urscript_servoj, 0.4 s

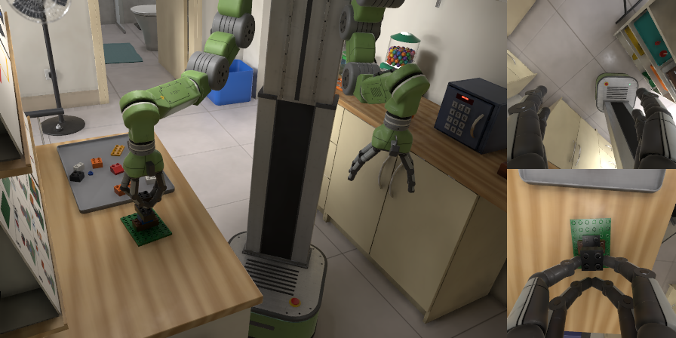R joints 10 -1 48 48 139 119 -10, 524 -279 106, -1 0 -100, -76 65 1, 26, tips 19 -20 146, 18 22 146, -18 5 145, -18 -5 145. L joints 19 -41 68 89 65 -154 136, 354 292 204, 0 0 -100, 0 -100 0, 126, tips 18 74 147, 18 -74 147, -18 -74 147, -18 74 147. Torso joints 833. Base. Camera 1341 170 781, -83 -18 -53, -25 96 7
servoj([0.1792, -0.0175, 0.8432, 0.8456, 2.4335, 2.0743, -0.1703]) # right
rq_move(203) # right
set_thumb([0.019, -0.020, 0.146]) # right
set_index([0.018, 0.022, 0.146]) # right
set_middle([-0.018, 0.005, 0.145]) # right
set_ring([-0.018, -0.005, 0.145]) # right
servoj([0.3352, -0.7226, 1.1840, 1.5500, 1.1418, -2.6914, 2.3768]) # left
rq_move(0) # left
set_thumb([0.018, 0.074, 0.147]) # left
set_index([0.018, -0.074, 0.147]) # left
set_middle([-0.018, -0.074, 0.147]) # left
set_ring([-0.018, 0.074, 0.147]) # left
set_torso([0.833])
set_base([0.000, 0.000, 0.0000])

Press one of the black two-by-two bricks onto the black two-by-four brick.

servoj([0.1809, -0.0067, 0.8021, 0.8456, 2.4638, 2.0217, -0.1421]) # right
rq_move(233) # right
set_thumb([0.019, -0.005, 0.140]) # right
set_index([0.018, 0.000, 0.138]) # right
set_middle([-0.018, -0.013, 0.135]) # right
set_ring([-0.018, 0.013, 0.135]) # right
servoj([0.3347, -0.7204, 1.1842, 1.5470, 1.1418, -2.6917, 2.3775]) # left
set_base([0.000, 0.000, 0.0004])
